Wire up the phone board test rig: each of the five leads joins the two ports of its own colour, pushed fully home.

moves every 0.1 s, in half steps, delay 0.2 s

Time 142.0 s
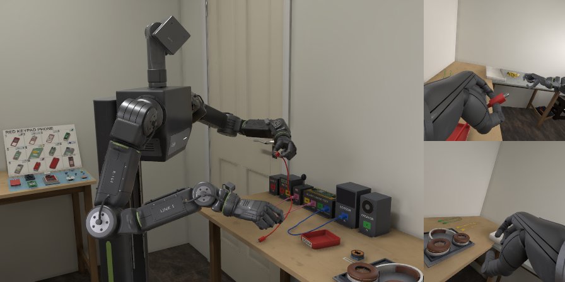C511 R543605502566575507562450439017t514518590i514560592m506537562r492534555l482533550e427607518 L563576598447550431427515567000t516471590i515453592m505463553r491464547l482465543e521565700

L553382523465472526500
L549384532464474528500
L545386543462476527500e494480513
L540388554460476526500e488480517
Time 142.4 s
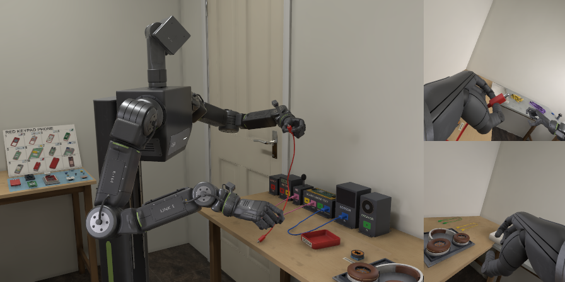C511 R543605502566575507562450439017t514518590i514560592m506537562r492534555l482533550e427607518 L574551601456523413413513548000t516471590i515453592m505463553r491464547l482465543e522562701

L529392565458478526500e479496517
L517396573458482527500e472516514
L502402581456486527500e465532511
L490408585454490526500e459542509
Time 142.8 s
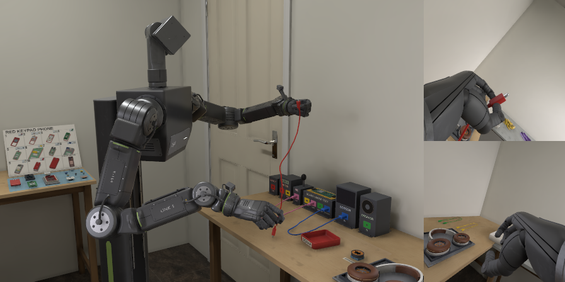C511 R543605502566575507562450439017t514518590i514560592m506537562r492534555l482533550e427607518 L581531612467494406406508533000t516471590i515453592m505463553r491464547l482465543e518560704

L478422582456492520500e459548504
L473436573462494518500e464550498
L472454560468498513500e471548492
L477468544476500509500e479542489
